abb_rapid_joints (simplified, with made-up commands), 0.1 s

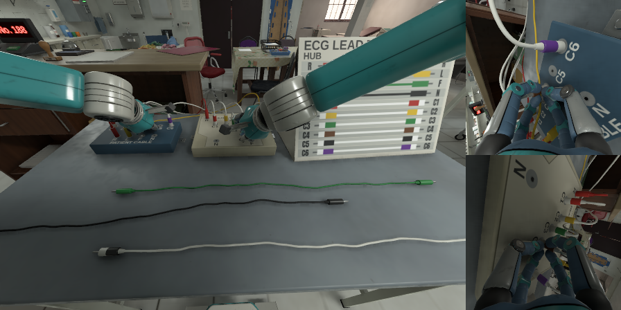R joints 74 29 -102 91 14 -51 143, 554 -55 903, 72 24 -65, 67 -48 57, 7, tips 0 -8 120, 14 0 122, 0 13 122, -8 0 121. L joints 61 42 -86 89 16 -66 151, 599 246 904, 74 20 -64, -22 -83 -52, 5, tips 0 5 120, 13 0 122, 0 -13 122, -9 0 122. Torso joints 547. Base. Head -2 41. Camera 160 -4 1149, 75 -3 -66, -4 -100 0
T_ROB_R: MoveAbsJ [73.7,29.1,-102.0,90.8,14.1,-51.1,143.5], v10, fine, tool0;
T_ROB_R: g_MoveTo 7.4;
T_ROB_R: Set_thumb [0.0,-7.7,120.2];
T_ROB_R: Set_index [14.1,0.0,121.8];
T_ROB_R: Set_middle [0.0,13.2,121.7];
T_ROB_R: Set_ring [-7.6,0.0,120.9];
T_ROB_L: MoveAbsJ [61.2,41.9,-86.4,88.5,15.9,-65.8,150.6], v10, fine, tool0;
T_ROB_L: g_MoveTo 5.4;
T_ROB_L: Set_thumb [0.0,5.4,120.1];
T_ROB_L: Set_index [13.1,0.0,122.0];
T_ROB_L: Set_middle [0.0,-13.4,121.8];
T_ROB_L: Set_ring [-8.9,0.0,121.7];
Set_torso [547.1];
Set_base [0.0,0.0,0.0];
Set_head [-2.4,41.4];

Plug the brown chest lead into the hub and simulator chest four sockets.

T_ROB_R: MoveAbsJ [74.1,29.4,-101.8,91.3,14.8,-51.3,143.2], v20, fine, tool0;
T_ROB_R: g_MoveTo 26.3;
T_ROB_R: Set_thumb [0.0,-18.9,123.1];
T_ROB_R: Set_index [20.7,0.0,123.4];
T_ROB_R: Set_middle [0.0,21.4,123.3];
T_ROB_R: Set_ring [-19.5,0.0,123.2];
T_ROB_L: MoveAbsJ [61.3,42.1,-86.3,88.8,16.3,-66.0,150.4], v20, fine, tool0;
T_ROB_L: g_MoveTo 26.2;
T_ROB_L: Set_thumb [0.0,19.3,123.7];
T_ROB_L: Set_index [21.2,0.0,123.1];
T_ROB_L: Set_middle [0.0,-21.1,123.4];
T_ROB_L: Set_ring [-19.6,0.0,123.5];
Set_head [-2.3,41.3];
